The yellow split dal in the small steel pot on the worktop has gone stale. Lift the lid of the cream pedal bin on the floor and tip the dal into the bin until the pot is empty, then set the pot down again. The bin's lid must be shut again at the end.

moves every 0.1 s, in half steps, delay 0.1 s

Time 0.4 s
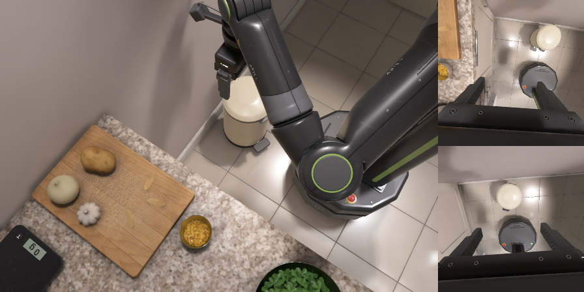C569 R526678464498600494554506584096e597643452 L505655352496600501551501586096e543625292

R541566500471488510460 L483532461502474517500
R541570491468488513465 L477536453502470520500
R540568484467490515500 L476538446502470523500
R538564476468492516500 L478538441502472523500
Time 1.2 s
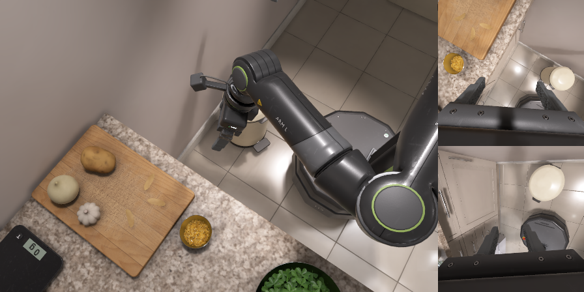C569 R541707454479583448536556575046e620662454 L495672327465594496510508599096e559609273

R527544453470508520500 L484534422501478530500
R524542453471510522500 L487532416501478530500
R523538451472514523500 L491530412502480531500
R523534454475518520500 L494530409500484533500
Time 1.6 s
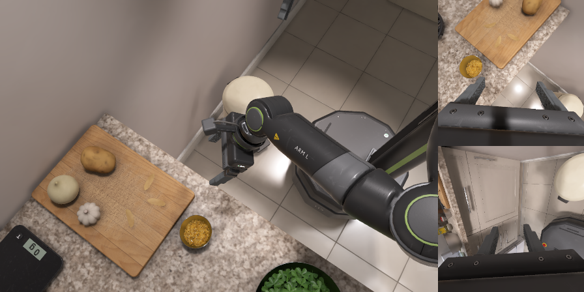C569 R545716443463565434531576557046e632669449 L491680309446584490492507599096e567603267

R524532458475522518500 L500530407500486533500
R527530464475524518500 L504532405502488531500
R533530471478526518500 L511530413502492526500
R536530480483528516500 L516528424502496520500
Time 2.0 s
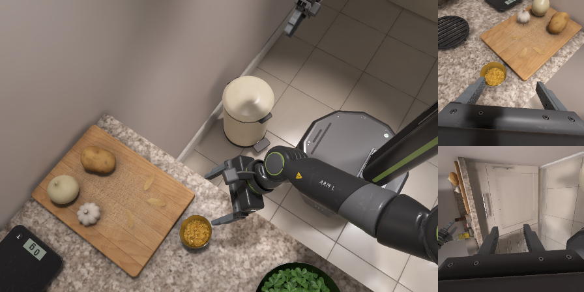C569 R551724435443546432528589537046e644673441 L491687288430570485482503598096e579605263

R539528488486528511500 L517522443502498514500
R540526496488528508500 L515516461501500510500
R535520502490524507500 L511508479500500506500
R527514505493516504500 L507502493
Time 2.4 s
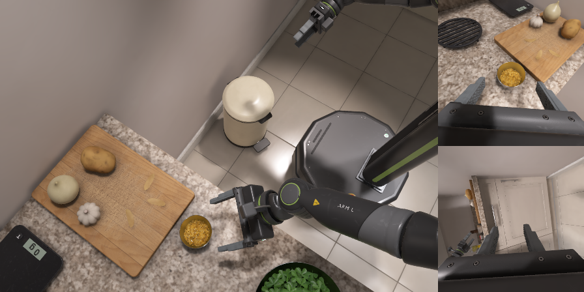C569 R559729433427536442528593523046e655675435 L494692279425565486482500598096e585608262

R515508505497508503500
R507502502500504500500
hold
hold
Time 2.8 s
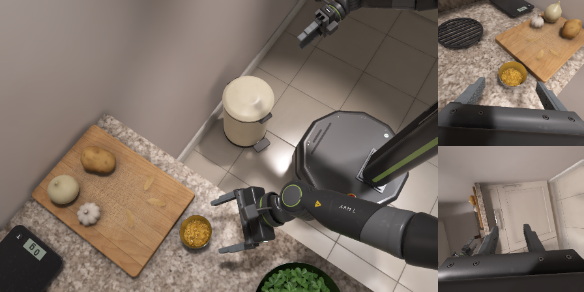C569 R561730434424535445528594520046e658675433 L494692279425564486482500598096e585608262

hold
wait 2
R503498500 L504494502
R503498500499500501500
hold
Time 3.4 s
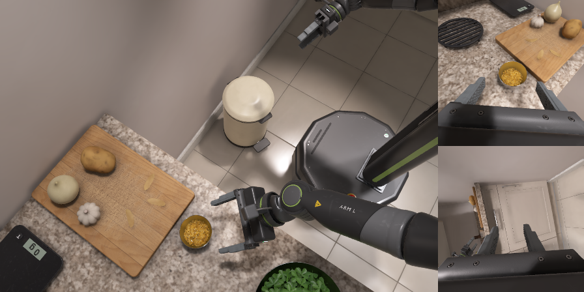C569 R561730434424535444528594520046e658675433 L494691279425564486482500598096e585608262

hold
hold
L496510501
L486526500
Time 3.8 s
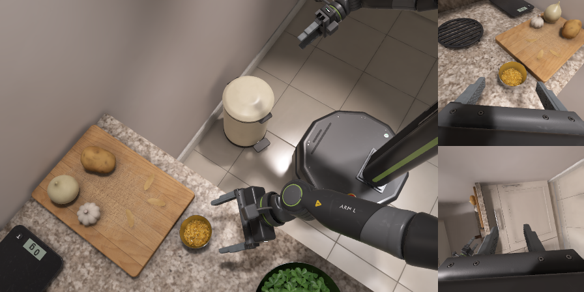C569 R561730434424534444528594520046e658675434 L494692279425564486482500598096e585610263

L475540499
L469548499
L466548499
L466542499501500501500
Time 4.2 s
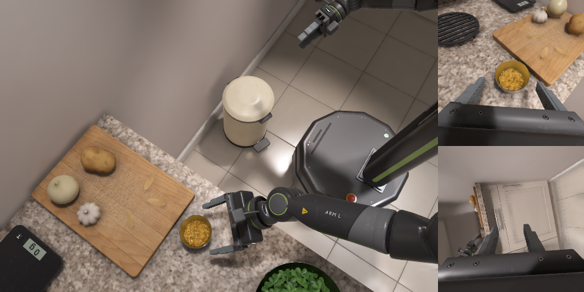C569 R561730434424534444528594520046e658675434 L486703278425564486482500598096e585626268

L470536498
L475530496
L477522496
L483514497
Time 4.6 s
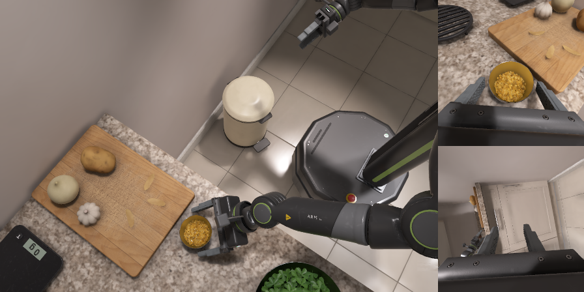C569 R561730434424534444528594520046e658675433 L480710278425564486482500598096e582635275

L493506498
L500500500
hold
L504496499500500500493
hold
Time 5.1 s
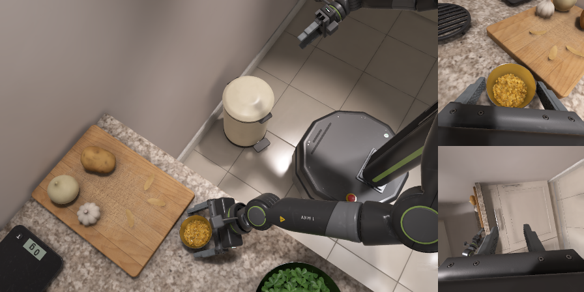C569 R561730434424534444528594520046e658675433 L478711277425564486482500598096e581636276

L503498500
hold
hold
L504498502500500500493
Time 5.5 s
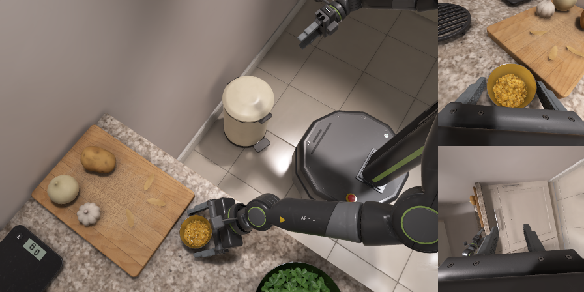C569 R561730434424534444528594520046e658675433 L478711277425564486482500598089e581636276

hold
L503496500500500500493
L503496500
L503498500500500500493
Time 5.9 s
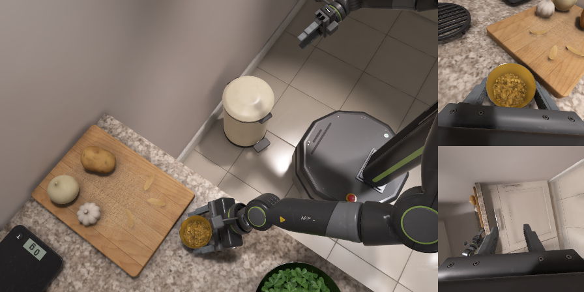C569 R561730434424534444528594520046e658675433 L478711277425564486482500598078e581636276

hold
hold
hold
hold
L510482507
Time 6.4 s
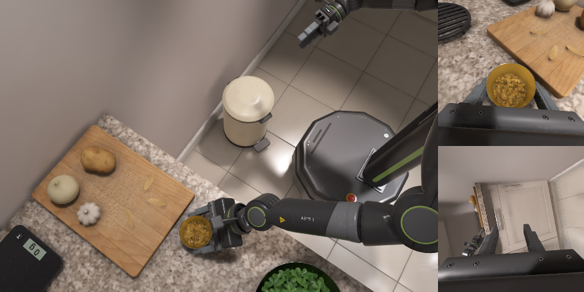C569 R561730434424534444528594520046e658675434 L478711277425565486482500598078e581636276

L516466517
L527458538499510501500
L536458559499520501500
L544466576500522500500
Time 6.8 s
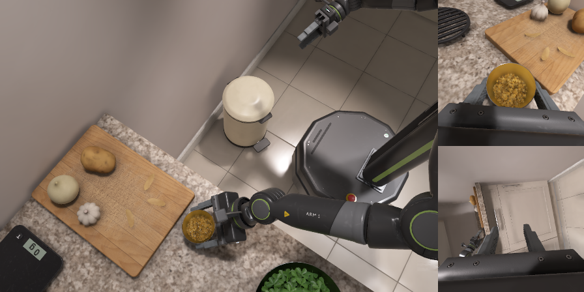C569 R561730434424534444528594520046e658675434 L482705283424564489486500599078e584629271

L545476586501520501500
L543486589501518501500
L541492590500516500500
L542496592500516500500
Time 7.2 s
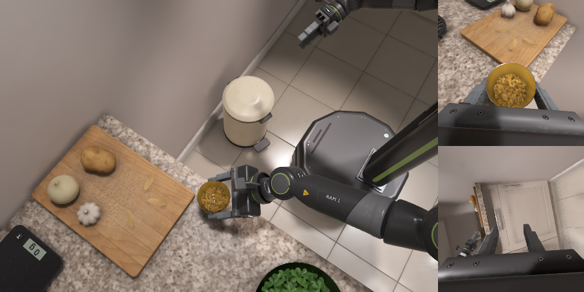C569 R561730434424534444528594520046e658675434 L491701302423564501501500600078e590631270

L542498592500514500500
L541502590500514500500
L540506592501514499500
L540508592501514499500
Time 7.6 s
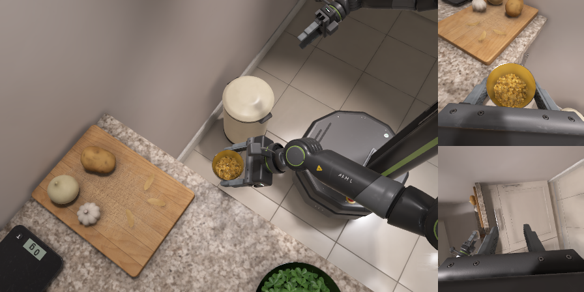C569 R561730434424534444528594520046e658675433 L500701322424564509512500599078e598642277

L540510592501512501500
L540514592501512501500
L538514590500512500500
L537516589500512500500
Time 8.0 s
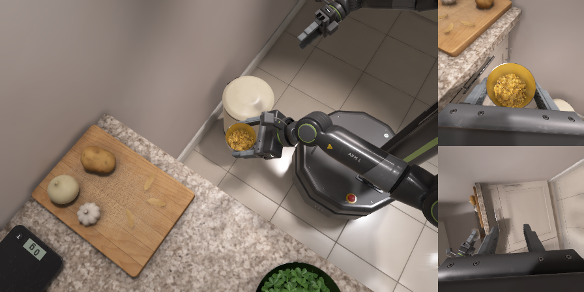C569 R561730434424534444528594520046e658675433 L508704342425564516521500598078e608657292

L537520589500512500500
L535522590500512500500
L536522587500510500500
L533522582501510499500
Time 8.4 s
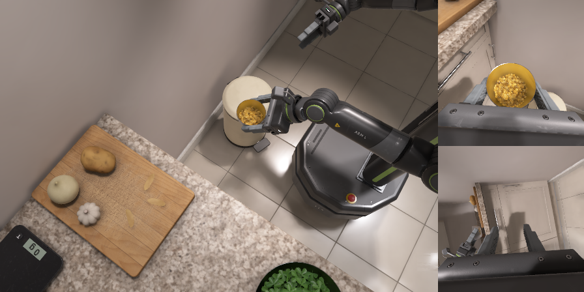C569 R561730434424534444528594520046e658675433 L516709362427564522529500596078e619668313

L530522573501510499500
L522518556
L516510537500504500500
L509504516
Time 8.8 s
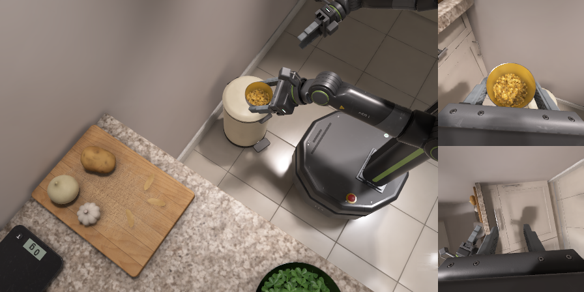C569 R561730434424534444528594520046e658675433 L521714376428564526534500594078e624671327

L504500504
hold
hold
hold
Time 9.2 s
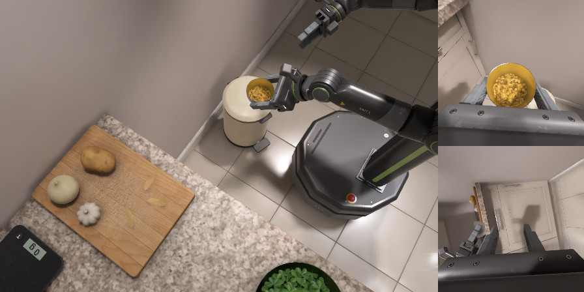C569 R561730434424534444528594520046e658675433 L522714378429565527535500594078e624671327

hold
L501500499
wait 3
R503502500 L501500499
R503508500e499510501 L503508500e500510497
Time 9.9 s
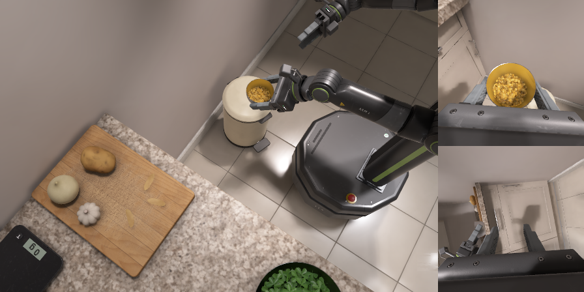C569 R561730434424534444528594520046e657675433 L522714377429565527535500594078e624671327

R503518500e500520500 L503518500e500520500
R503528500e500530500 L503528500e501530499
R501536499e499536501 L503536500e500536500
R500544500e496540504 L503544500e500540500
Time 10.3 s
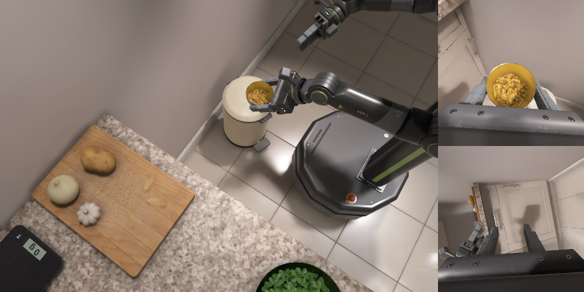C569 R561736434424534444528594520046e657681434 L522720377429565527535500594078e624677327

R500550500e496540507 L501548499e500540500
R503546500e498540504 L501544499e499540499
R503538500e500540500 L503538500e500540500
R503538500e500540500 L503536500e500540500
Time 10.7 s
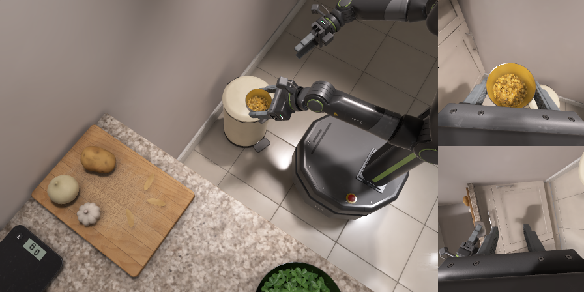C569 R561746434424534444528594520046e657690434 L522730377429564527535500594078e624686327

R503536500e500540500 L503536500e500540500
R503536500e500540500 L503538500e500540500
R501536499e500540500 L501536501e500540500
R501540499e499540501 L501538499e499540499
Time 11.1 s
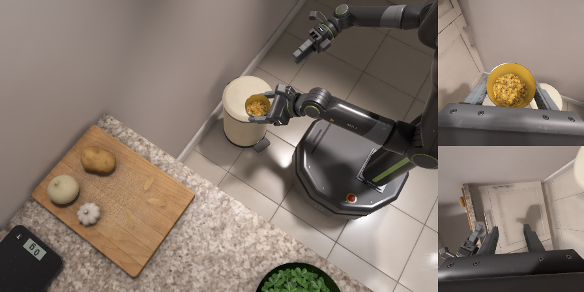C569 R561755434424534444528594520046e657699434 L522739377429565527535500594078e624695327

R503538500e499540501 L501536499e499540499
R501538501e499540501 L503538500e500540500
R503538500e500540500 L501538501e500540500
R503538500e499540501 L501538501e500540500
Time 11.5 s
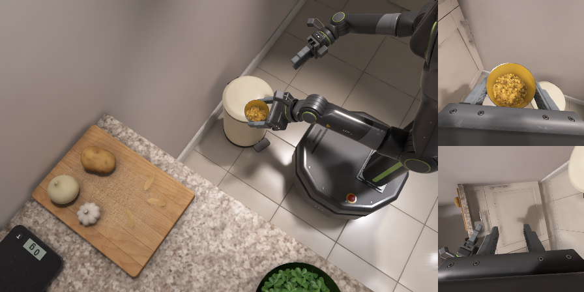C569 R561764434424534444528594520046e657708434 L522748377429565527535500594078e624704327

R501536499e500540500 L501534499e500540500
R500540500e499540501 L501538499e500540500
R501540499e499540501 L503540500e500540500
R501538501e499540501 L501538501e500540500
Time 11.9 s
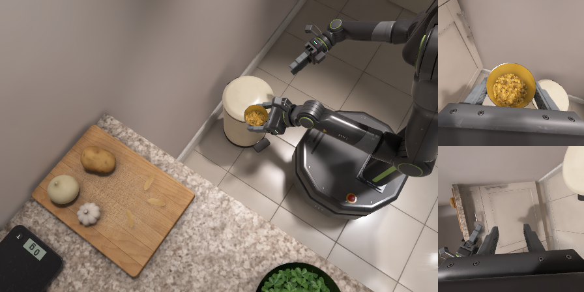C569 R561773434424534444528594520046e657716434 L522756377429565527535500594078e624712327

R503538500e500540500 L503538500e500540500
R503538500e500540500 L501536499e500540500
R501538499e500540500 L501536499e500540500
R500534500e501540499 L503534500e500540500
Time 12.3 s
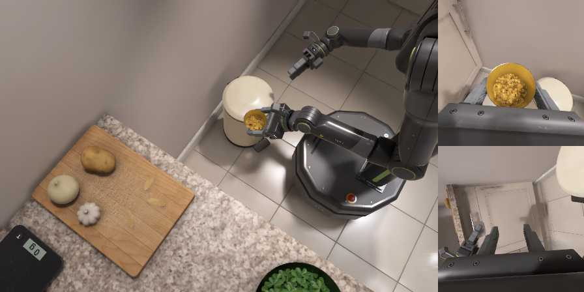C569 R561781434424534444528594520046e657725434 L522765377429565527535500594078e624721327

R501526501e503540494 L501526501e501540499
R503516500e503528494 L501516501e499528499
R501508499e501512499 L501508499e499512499
hold
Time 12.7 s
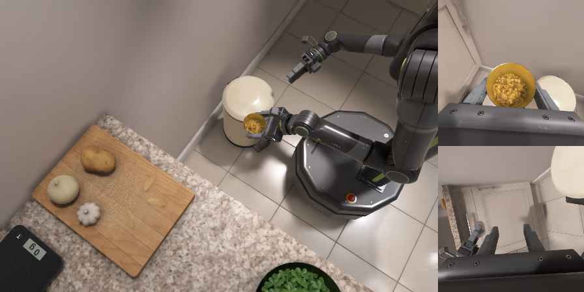C569 R561786434424534444528594520046e658731433 L522770377429565527535500594078e624727327

L503500500
hold
hold
hold
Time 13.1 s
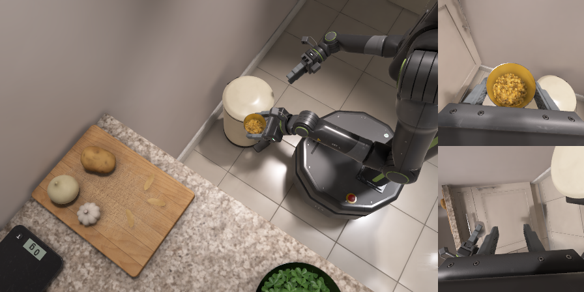C569 R561787434424534444528594520046e657731433 L522771377429565527535500594078e624727327

R503504500 L501504499
R503512500e500514500 L501512499e499514499
R501522501e500526500 L501522501e500526500
R501532499e500536500 L501532501e500536500
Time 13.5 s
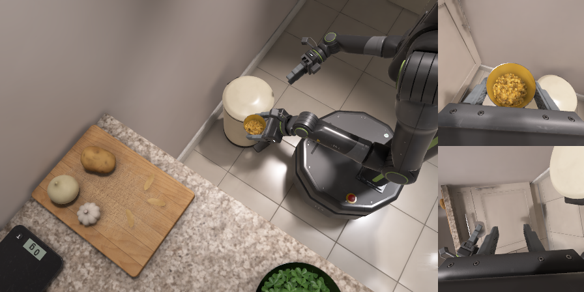C569 R561790434424534444528594520046e657734433 L522774377429565527535500594078e624730327

R501540499e499540501 L500538500e500540500
R501548499e496542504 L501548499e500542500
R501550501e496542507 L503550500e500542500
R501544501e498542504 L501542501e500542500
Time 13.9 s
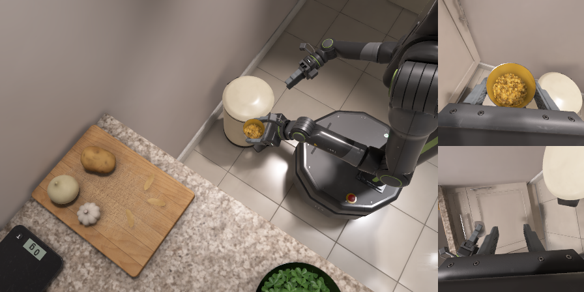C569 R561800434424534444528594520046e657743434 L522784377429565527535500594078e624739327

R503542500e499542501 L501540501e500542500
R501538499e500540500 L501538499e500540500
R501538499e499540501 L501538499e500540500
R500538500e500540500 L501536499e500540500
